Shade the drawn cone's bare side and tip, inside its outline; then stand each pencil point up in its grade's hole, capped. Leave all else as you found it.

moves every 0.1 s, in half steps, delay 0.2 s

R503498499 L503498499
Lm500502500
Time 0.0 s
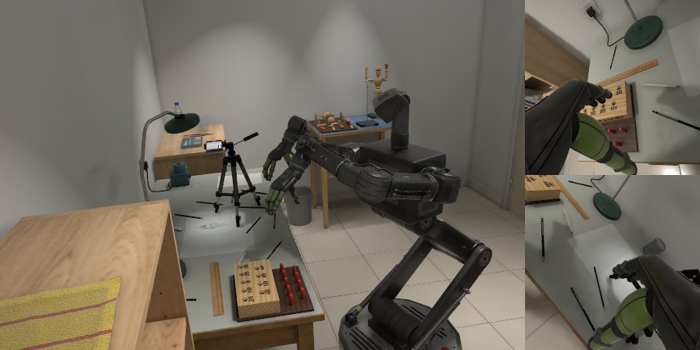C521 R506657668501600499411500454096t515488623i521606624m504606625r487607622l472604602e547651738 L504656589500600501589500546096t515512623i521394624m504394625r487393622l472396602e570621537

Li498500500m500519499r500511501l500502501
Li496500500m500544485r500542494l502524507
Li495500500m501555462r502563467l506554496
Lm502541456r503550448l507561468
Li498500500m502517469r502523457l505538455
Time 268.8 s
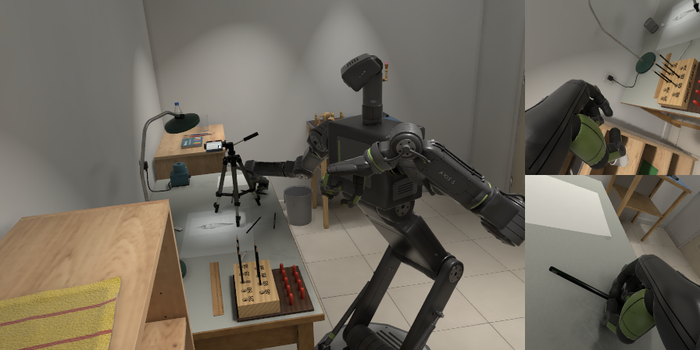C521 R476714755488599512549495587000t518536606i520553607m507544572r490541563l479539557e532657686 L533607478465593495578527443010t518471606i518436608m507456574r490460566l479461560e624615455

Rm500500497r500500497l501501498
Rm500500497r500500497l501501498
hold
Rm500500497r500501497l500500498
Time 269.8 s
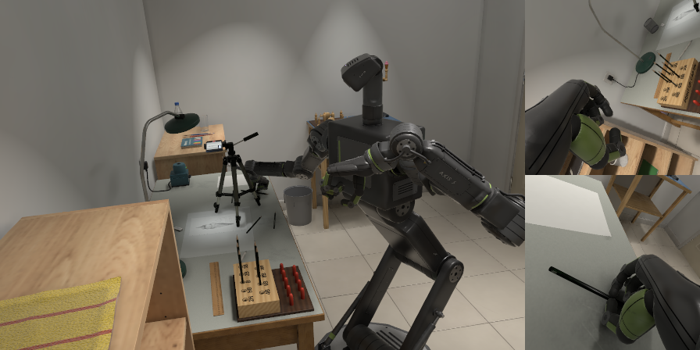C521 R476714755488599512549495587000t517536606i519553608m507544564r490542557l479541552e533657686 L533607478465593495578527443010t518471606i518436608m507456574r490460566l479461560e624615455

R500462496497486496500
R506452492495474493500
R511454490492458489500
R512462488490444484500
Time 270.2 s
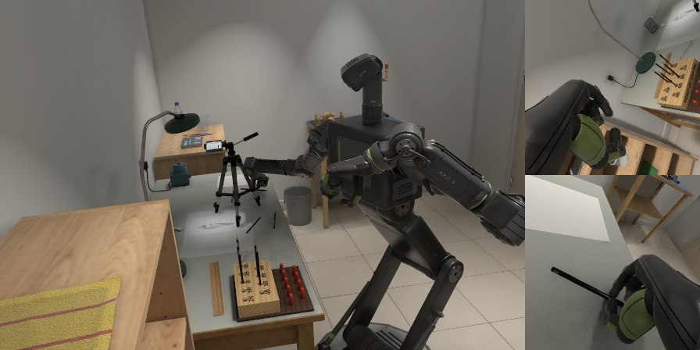C521 R476708755489599510543496590000t518537606i519553608m507545563r490543556l478541551e537655688 L533607478465593495578527443010t518471606i518436608m507456574r490460566l479461560e624615455

R513468486490436484500e558478523
R512474484492436485500e557476521
R513478482492434485500e551476518
R514480480492434485500e549476514
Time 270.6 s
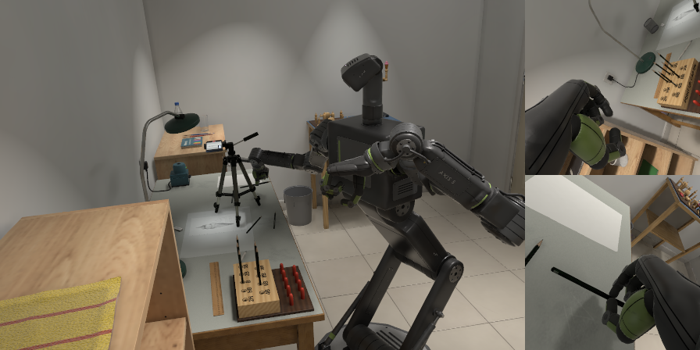C521 R480700752498600500503500600000t518537606i519553608m507545563r490543556l478541551e549651693 L533607478465593495578527443010t518471606i518436608m507456574r490460566l479461560e624615455

R517482479493434488500e545476513
R518482477494434488500e544476510
R518480476495434491500e539490501
R517478473496432494500e535504492
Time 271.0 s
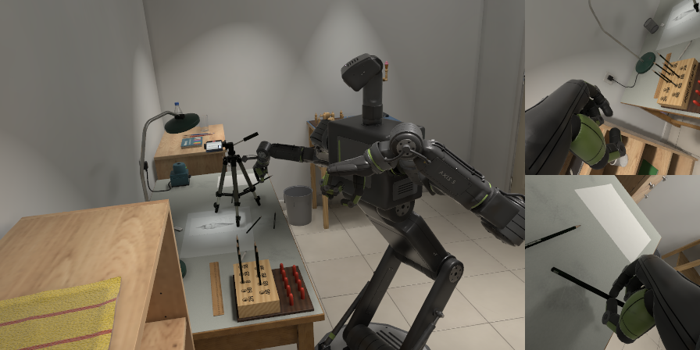C521 R484695748509599496455508589000t518537606i519553608m507545563r490543556l478541551e559646695 L533607478465593495578527443010t518471606i518436608m507456574r490460566l479461560e624615455

R519476469498432499500e532518484
R521474466500434504500e538512485
R524472460502434510500e541516480
R526470455502434514500e540522473
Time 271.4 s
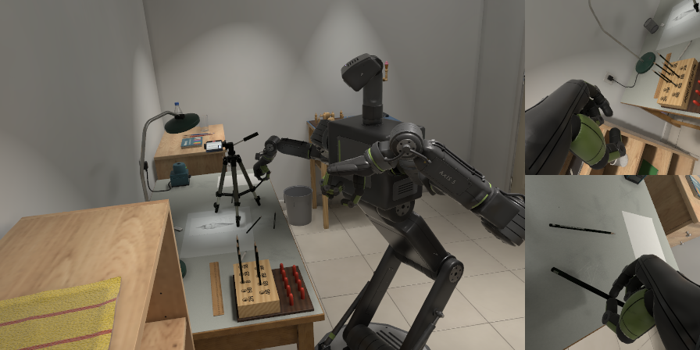C521 R488691742513599500418511556000t518537606i519553608m507545563r490543556l478541551e567648693 L533607478464593495578527443010t518471606i518436608m507456574r490460566l479461560e624615455

R526472446504436520500e544524468
R525472439506438525500t501511495i503488492
R524474432506438529500
R521478424508440530500
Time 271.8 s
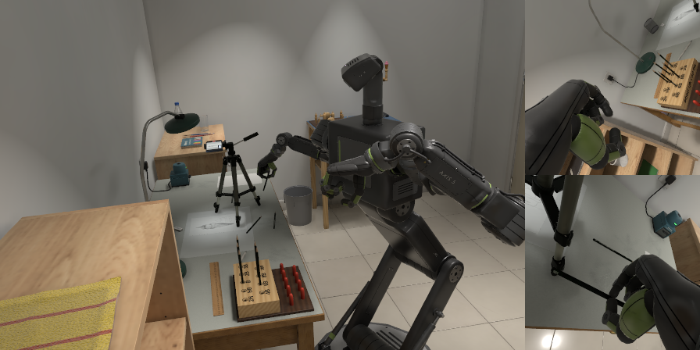C521 R493684732499600507401498511000t518537606i519553608m507545563r490543556l478541551e577652686 L533607478464593495578527443010t518471606i518436608m507456574r490460566l479461560e624615455

R518486416509442531500
R513490409511442532500
R509496402514440531500
R507502397515440529500
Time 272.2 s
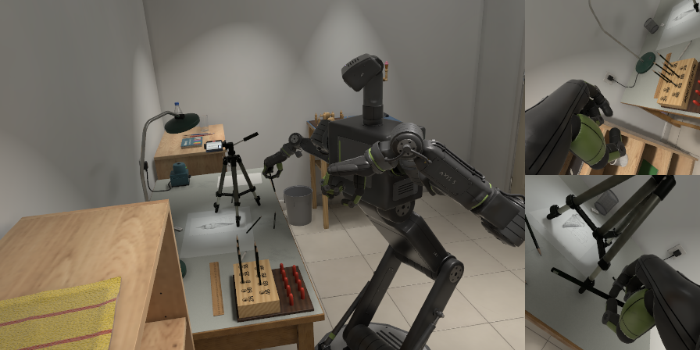C521 R496680718476597508406479472000t518537606i519553608m507545563r490543556l478541551e583657679 L533607478464593495578527443010t518471606i518436608m507456574r490460566l479461560e624615455

R504508391516440527500
R499510386516440526500e509516467
R496510383516440526500e508514470
R496510380518442527500
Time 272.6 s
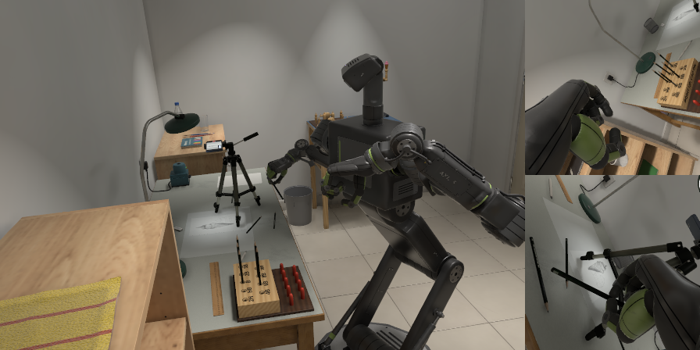C521 R496680692449586502439466428000t518537606i519553608m507545563r490543556l478541551e587664666 L533607478464593495578527443010t518471606i518436608m507456574r490460566l479461560e624615455

R495508378516444526500
R495506378517446524500
R493504377515448525500
R490502378513450524500
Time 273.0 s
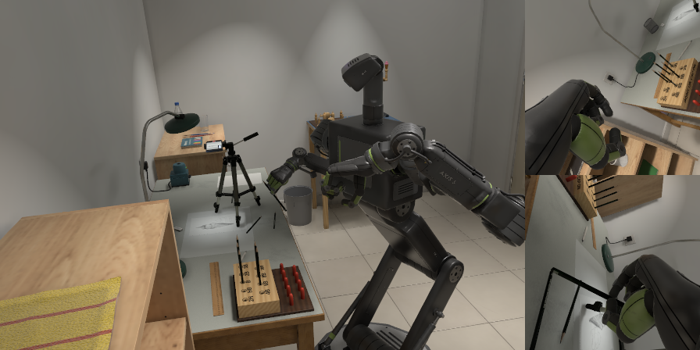C521 R495680665435575489481470406000t518537606i519553608m507545563r490543556l478541551e587668660 L533607478464593495578527443010t518471606i518436608m507456574r490460566l479461560e624615455

R491496380511452523500
R491492380508456524500
R488488381504458524500e481500522
R488484381502460523500e479480563
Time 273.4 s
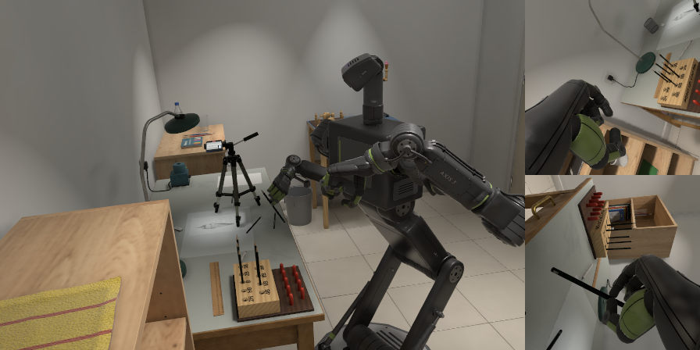C521 R492680641429565473517479404000t518537606i519553608m507545563r490543556l478541551e585671656 L533607478464593495578527443010t518471606i518436608m507456574r490460566l479461560e624615455

R492482383499462521500e462480570
R491478385497464521500e442504537
R487476385495468520500
R485476384494468522500
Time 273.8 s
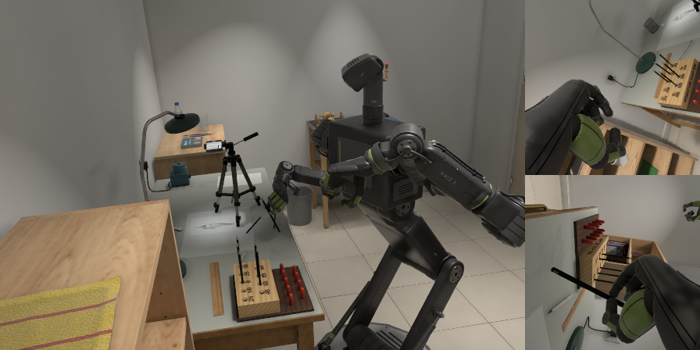C521 R490675611430552451551488415000t518537606i519553608m507545563r490543556l478541551e575670666 L533607478464593495578527443010t518471606i518436608m507456574r490460566l479461560e624615455

R484476386492470521500
R482476385491472518500
R480482386490474517500e410532443
R478490389490476517500e419528432
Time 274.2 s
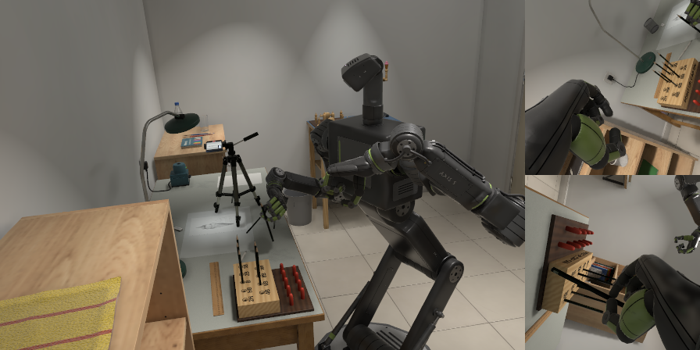C521 R487669585436537433571494430000t518537606i519553608m507545563r490543556l478541551e557678660 L533607478465593495578527443010t518471606i518436608m507456574r490460566l479461560e624615455

R477500400491480514500e434520435
R476512415493486510500
R480522439495492506500
R484526464496496503500t500510495i503487491
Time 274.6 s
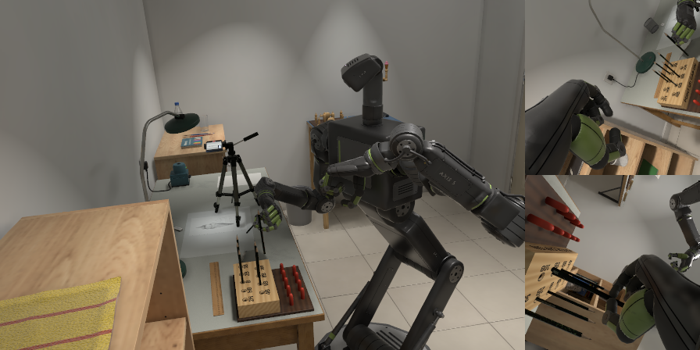C521 R482666561445525420582499443000t518537606i519553608m507545563r490543556l478541551e542683647 L533607477465593495578527443010t518471606i518436608m507456574r490460566l479461560e624615455

R490516484
hold
hold
R501500503
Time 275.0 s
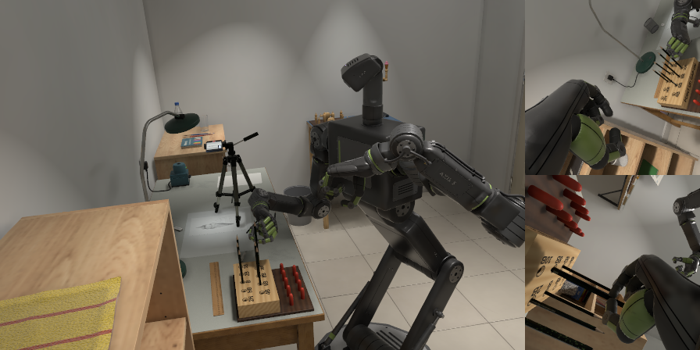C521 R480670553447522418584500445000t518536606i519552608m507545563r490543556l478541551e540683643 L533607477465593495578527443010t518471606i518436608m507456574r490460566l479461560e624615455

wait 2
R500500504
R499500506
R497500505
hold
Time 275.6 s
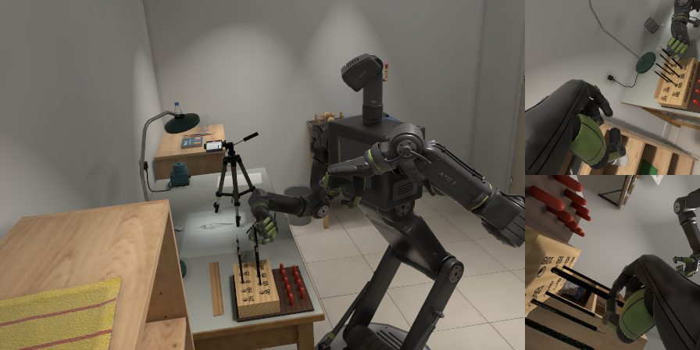C521 R480671553447522418584500445000t518536606i519552608m507545563r490543556l478541551e540683643 L533607477465593495578527443010t518471606i518436608m507456574r490460566l479461560e624615455

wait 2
R498498504
R496498505
R493498505
R493498505
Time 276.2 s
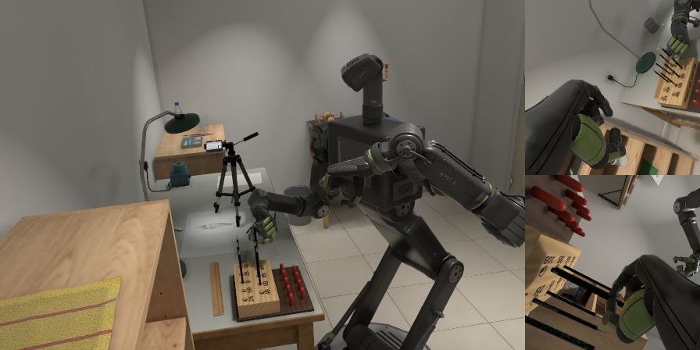C521 R479671553447522418584500445000t518536606i519552608m507545563r490543556l478541551e540683644 L533607477465593495578527443010t518471606i518436608m507456574r490460566l479461560e624615455

R496500505
R498504504
R498508504
R499510502
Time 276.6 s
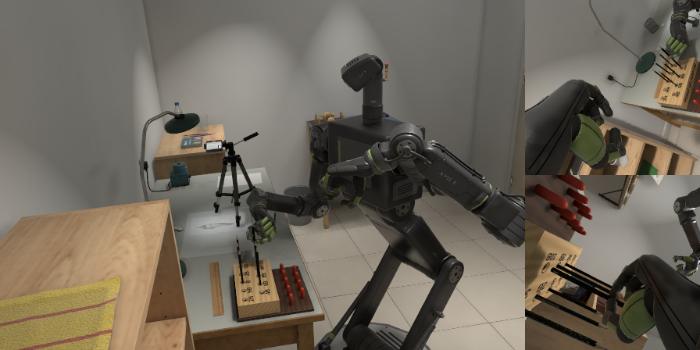C521 R478671554447522418584500445000t518536606i519552608m507545563r490543556l478541551e539683644 L533607477465593495578527443010t518471606i518436608m507456574r490460566l479461560e624615455

R499510502
R501510503
R501510503
R499510502
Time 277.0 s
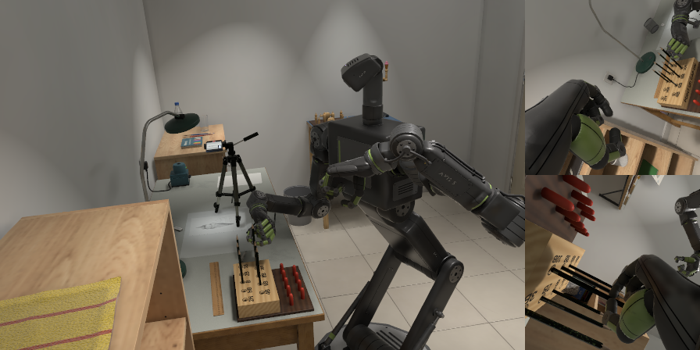C521 R478673554447522418584500445000t518536606i519552608m507545563r490543556l478541551e540683644 L533607477465593495578527443010t518471606i518436608m507456574r490460566l479461560e624615455

R499510502
R501510503
R501510503
R499508502
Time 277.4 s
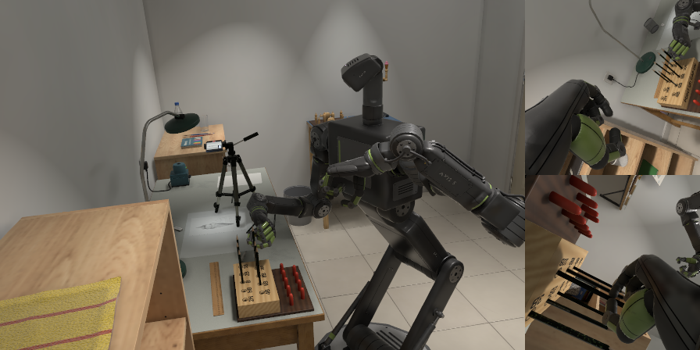C521 R478675554447522418584500445000t518536606i519552608m507545563r490543556l478541551e541683644 L533607477465593495578527443010t518471606i518436608m507456574r490460566l479461560e624615455

R499508502
R501510503
R501510503
R499510502
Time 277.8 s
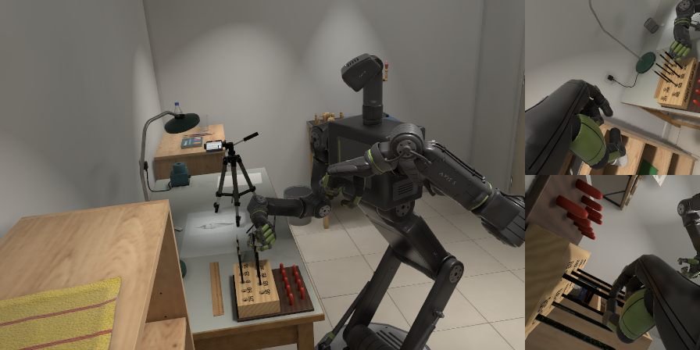C521 R478678554446522418584500445000t518536606i519552608m507545563r490543556l478541551e542683644 L533607477465593495578527443010t518471606i518436608m507456574r490460566l479461560e624615455

R499510502
R501510503
R501506503
hold
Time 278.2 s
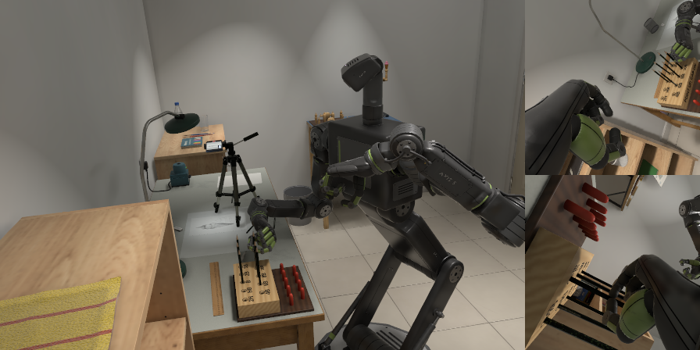C521 R478680554446522418584500445000t518536606i519552608m507545563r490543556l478541551e542683644 L533607477465593495578527443010t518471606i518436608m507456574r490460566l479461560e624615455

hold
L502500505491512505500
L504504511480524508500
L506508514472534513500
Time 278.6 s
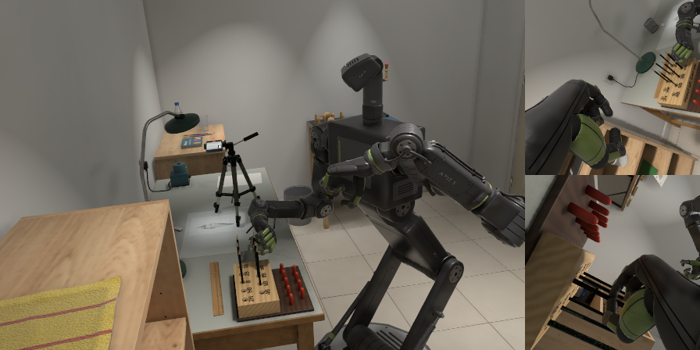C521 R478681554447522418584500445000t518536606i519552608m507545563r490543556l478541551e543683644 L533607477464593495577527442010t518471606i518436608m507456574r490460566l479461560e624615455

R499500502t499510495i503487490 L508510515468542516500
L510510516465544517500
L508510515465544517500
L506508514468540516500
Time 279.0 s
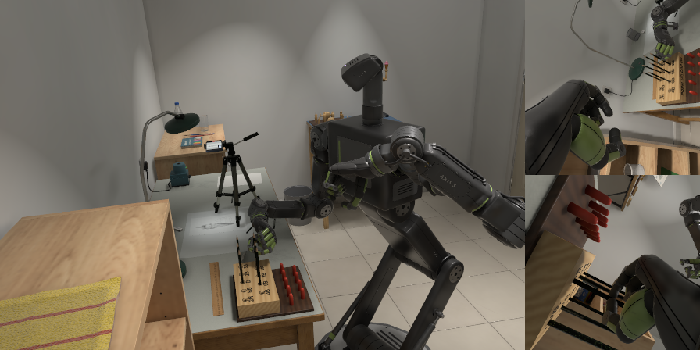C521 R478681554447522418584500445000t518536606i519552608m507545563r490543556l478541551e543683644 L534609479454588488559520422010t518471606i518436608m507456574r490460566l479461560e625616456

L506508512473534514500
L505506509480528510500
L504504506483520507500
L502500505491510505500
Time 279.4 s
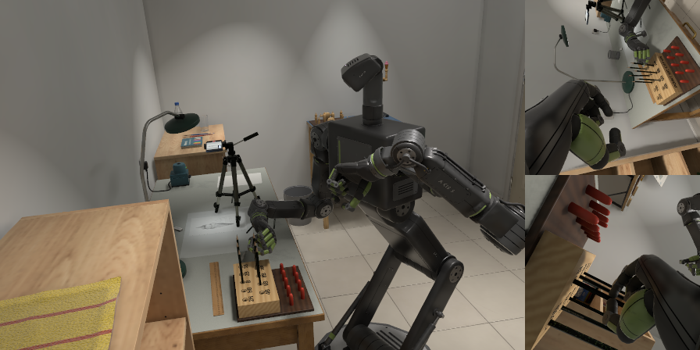C521 R478681554447522418584500445000t517536606i519552608m507545563r490543556l478541551e543683644 L535611482438577484529504404010t518471606i518436608m507456574r490460566l479461560e624621456

hold
hold
hold
hold
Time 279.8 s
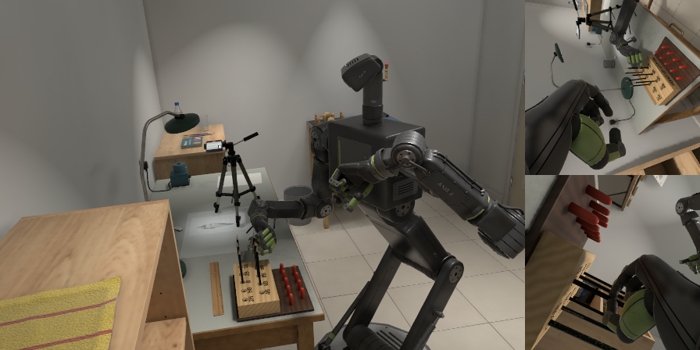C521 R478681554447522418584500445000t517536606i519552608m507545563r490543556l478541551e543683644 L535611482435574485523500403010t518471606i518436608m507456574r490460566l479461560e623622456

hold
L499498502
hold
L499498502
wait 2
R501498503t500505498i502493495
Rt500501500i500499500
Rt500498500i499502500
Rt500496500i498504500
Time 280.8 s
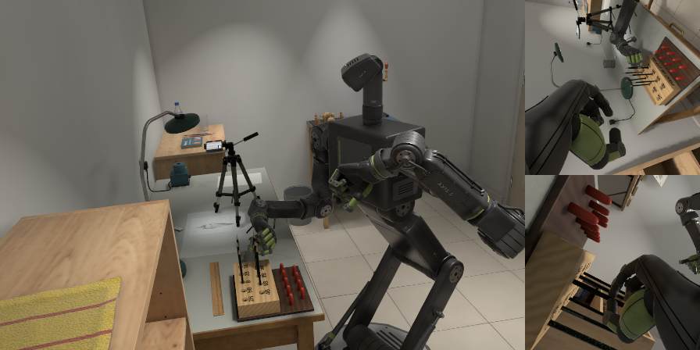C521 R478681554447522418584500445000t517536607i521553609m507545563r490543556l478541551e543683644 L535611482435574485523500403010t518471606i518436608m507456574r490460566l479461560e623622456

Rt500490500i498512499m500499503r500499502l500499502
Rt500493501m500499506r500500504l500499504
Rt500498500i499506499r500499503l500499503
Rm500500506r500497504l501499505
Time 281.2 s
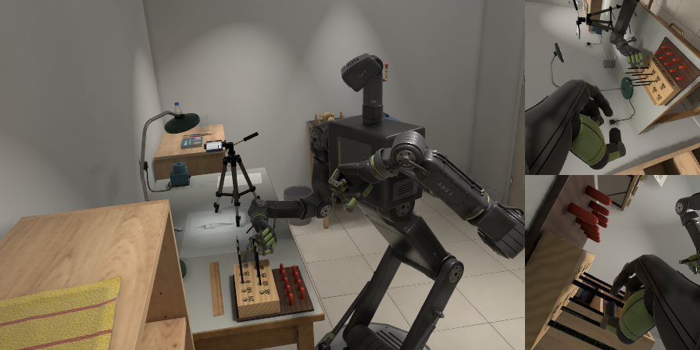C521 R478681554446522418584500445008t517530607i518561608m507544565r490542557l478541552e543683644 L535611482435574485523500403010t518471606i518436608m507456574r490460566l479461560e623622456

R507494517t500501499m499500506r500497504
R522486542498500499500l501499504e528496525
R532484571498504495500r500500502l500500502e551490542
R535484594496510489500m500500501r500500502e569484555
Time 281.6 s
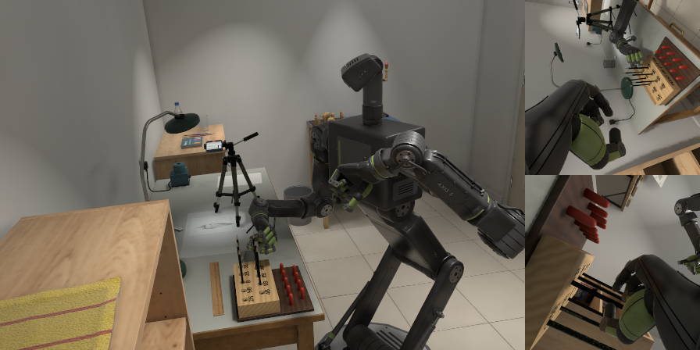C521 R480680558446522418584500445009t517529606i518564608m506543573r490539563l479539558e546683647 L535611482435574485523500403010t518471606i518436608m507456574r490460566l479461560e623622456

R529486610494516484500
R520492616493522479500r500500502
R514496618492526476500r500501501
R512496619492526476500r500501501
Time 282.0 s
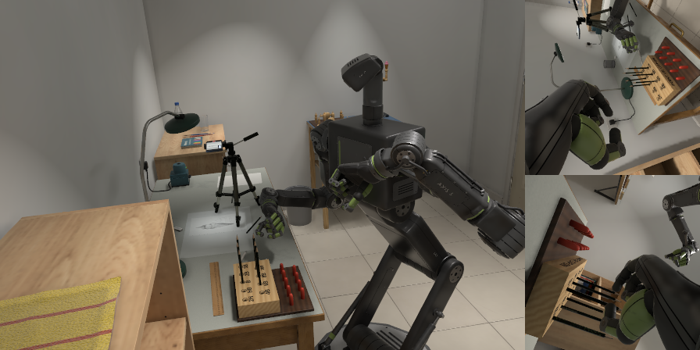C521 R486678578441525423578491438009t517529606i518564608m506543574r490539565l478539559e557680656 L535611482434574485523500403010t518471606i518436608m507456574r490460566l479461560e623622456

R510498618492526476500
R508498617490526475500
R507498610491526478500e554458530
R506498598492524480500e544454537
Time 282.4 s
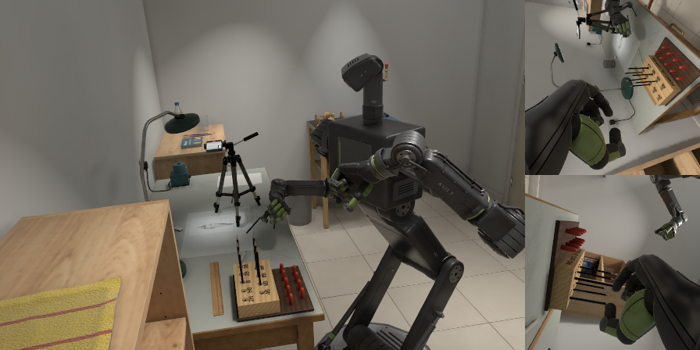C521 R489678608432534435559472424009t517529606i518564608m506543574r490540566l478539559e577670665 L535611482434574485523500403010t518471606i518436608m507456574r490460566l479461560e623622456

R505500582494520484500e532464526
R503500563495514487500
R501500540498510490500
hold
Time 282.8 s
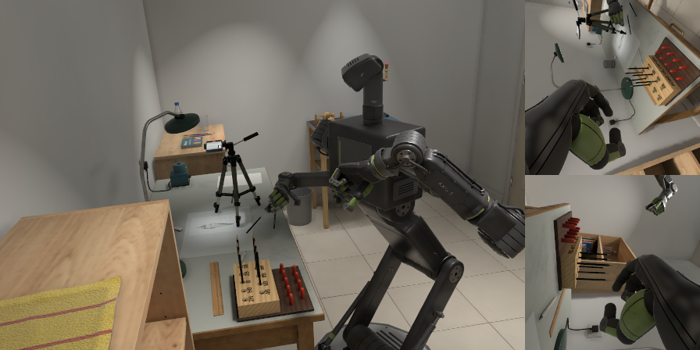C521 R491678626428539443543461418009t517529606i518564608m506543574r490540566l478539559e585662671 L535611482434574485523500403010t518471606i518436608m507456574r490460566l479461560e623622456

hold
hold
hold
hold
R496500498
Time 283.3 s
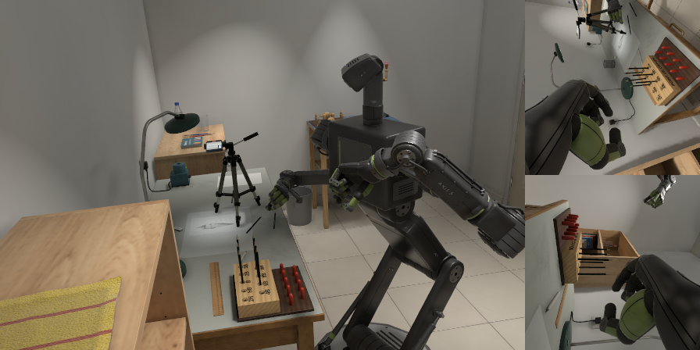C521 R491678628427541445540461417009t517529606i518564608m506543574r490540566l478539559e585662671 L535611482434574485523500403010t518471606i518436608m507456574r490460566l479461560e623622456

hold
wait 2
B499496500
B497486501
B495471502
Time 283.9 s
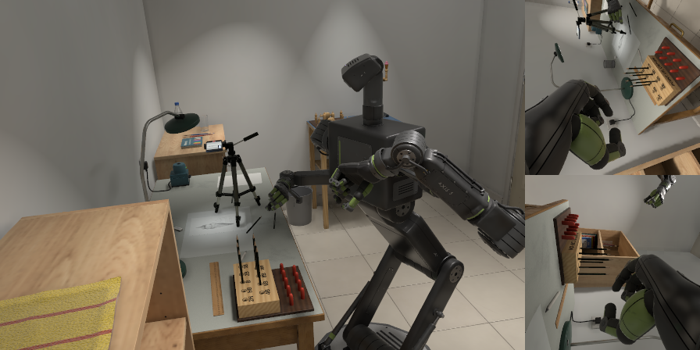C521 R491678628427541445540461417009t517529606i518564608m506543574r490540566l478539559e585662672 L535611482434574485523500403010t518471606i518436608m507456574r490460566l479461560e623622457

B492458502
B490449502
L495496511498500499500 B489445502
R501498498 L498498499 B490446503
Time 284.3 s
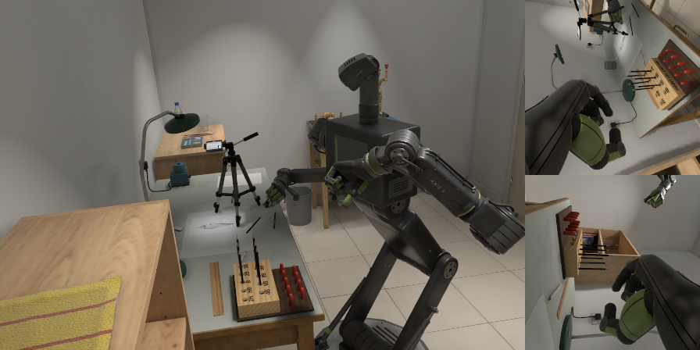C521 R486678641428541445541461417009t517529606i518564608m506543574r490540566l478539559e579662688 L532611495435574485523500403010t518471606i518436608m507456574r490460566l479461560e618622473

B491452503
R502496492500500500500 B493463502
B496477501
hold
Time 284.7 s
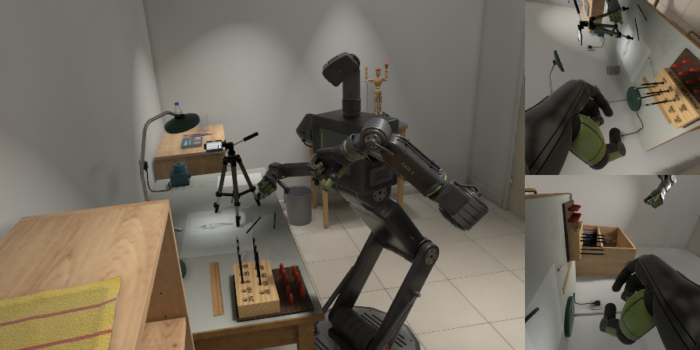C521 R478679663428541444541460418009t517529606i518564608m506543574r490540566l478539559e572662708 L524611518435574483524499403010t518471606i518436608m507456574r490460566l479461560e613622494

hold
R501498494
hold
hold
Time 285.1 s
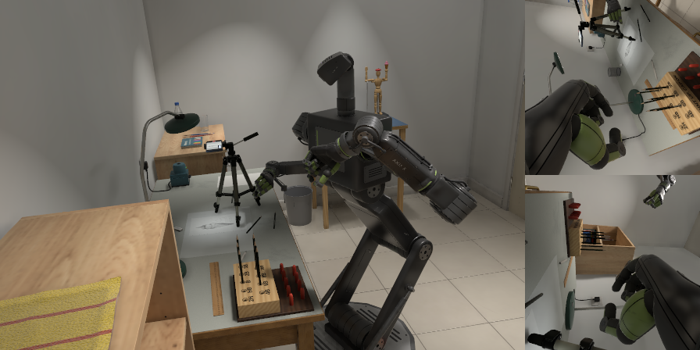C521 R477678665428541444542460418009t517529606i518564608m506543574r490540566l478539559e571662710 L523611520435574483524499403010t518471606i518436608m507456574r490460566l479461560e612622496

hold
hold
hold
hold
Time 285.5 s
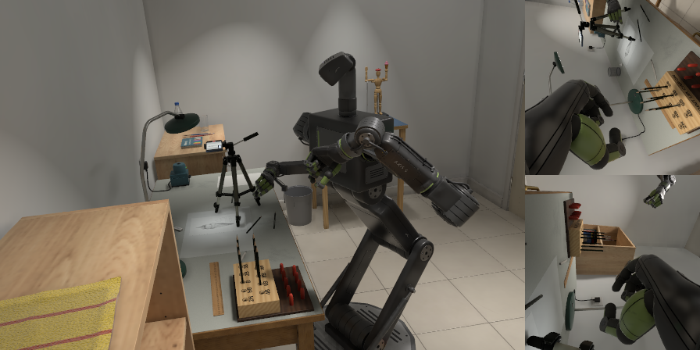C521 R477678666428541444542460418009t517529606i518564608m506543574r490540566l478539559e571662710 L524611520435574483524499403010t518471606i518436608m507456574r490460566l479461560e612622495

R506498529494510488500
R511496565490522475500
R516496592488530465500
R517496608486534460500e540454515
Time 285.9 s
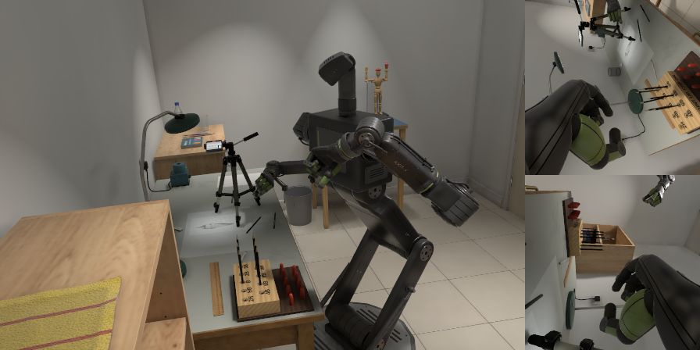C521 R478678670428544446535456417009t517529606i518564608m506543574r490540566l478539559e574660710 L524611520435574484524499403010t518471606i518436608m507456574r490460566l479461560e612622495

R515498616487536458500
R508498617488538456500e521476508
R499502617490538455500e504498502
R488510616491538454500e487502509
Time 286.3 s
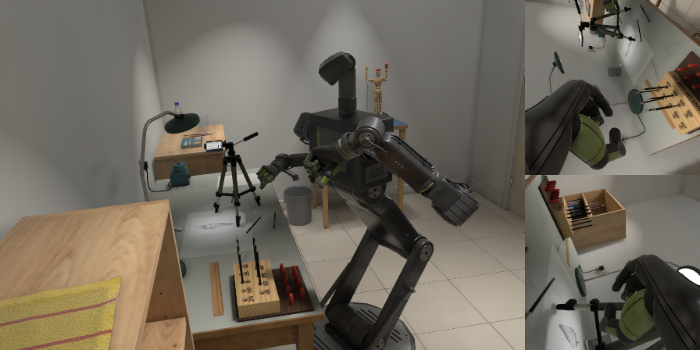C521 R483678694431560459498442418009t517529606i518564608m506543574r490540566l478539559e581651713 L524611520435574483524499403010t518471606i518436608m507456574r490460566l479461560e612622495

R469520610491538454500e462516515
R451532603489540453500e443530517
R432542591487542454500e434518531
R418546583486544455500e431496547
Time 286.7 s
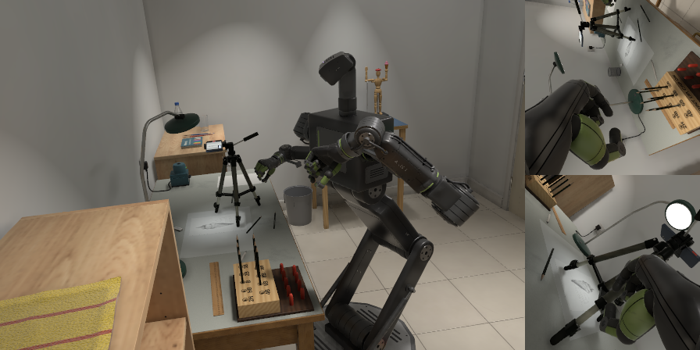C521 R481681717443577470460443428009t517529606i518564608m506543574r490540566l478539559e577653714 L524611520435574484524499403010t518471606i518436608m507456574r490460566l479461560e612622495

R410544576490546457500e430480553
R407542573492548456500e425470555
R410536572495548455500e420460555
R415532570498548457500e415452552
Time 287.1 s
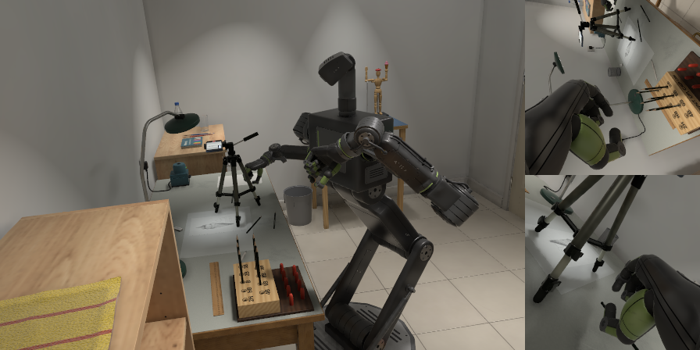C521 R467691737463590476423456454009t517529606i518564608m506543574r490540566l478539559e562653724 L524611520435574484524499403010t518471606i518436608m507456574r490460566l479461560e612622495

R424530566503544461500
R437532556505538467500
R456534541505526476500
R473532525502516486500
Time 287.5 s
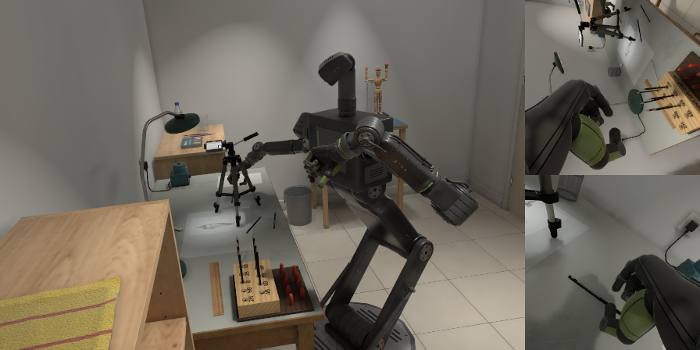C521 R449700755487597481402485489009t517529606i518564608m506543574r490540566l478539559e539642736 L524611520435574483524499403010t518471606i518436608m507456574r490460566l479461560e612622495

R487520509503508493500
hold
hold
R501498498
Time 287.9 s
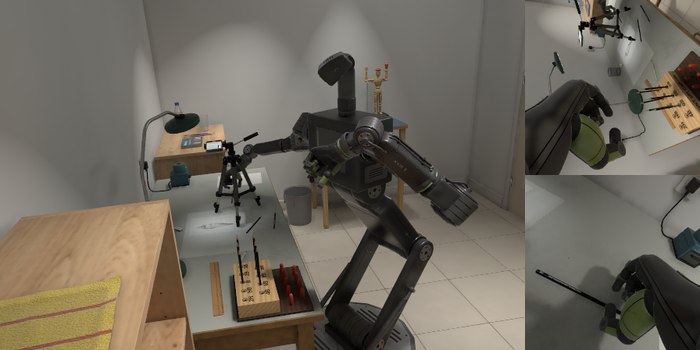C521 R444707760495598483400495500009t517529606i518564608m506543574r490540566l478539559e533641737 L523611520435574483524499403010t518471606i518436608m507456574r490460566l479461560e612622495

hold
R499502502
R500506504
R500506504
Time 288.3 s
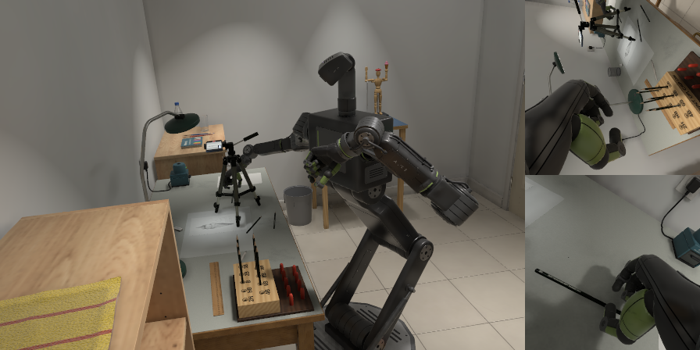C521 R444707760495599484400495500009t517529606i518564608m506543574r490540566l478539559e533641736 L523611520435574483524499403010t518471606i518436608m507456574r490460566l479461560e612622495

R502506505
R501506507499500502500
R501506507
R500506504
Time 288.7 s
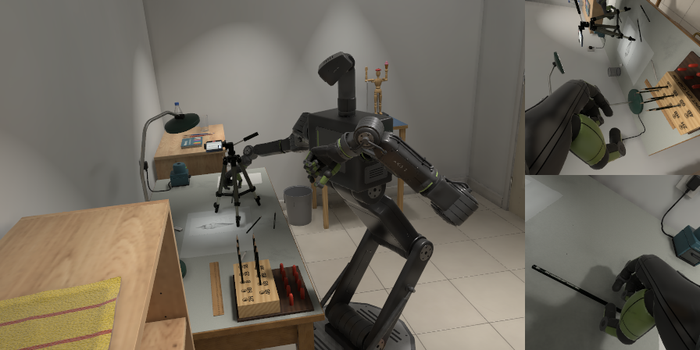C521 R444708761495599484400495499009t517529606i518564608m506543574r490540566l478539559e531642736 L523611520435574483524499403010t518471606i518436608m507456574r490460566l479461560e612622495

R499506502
R500508500
R500508500
R500508500
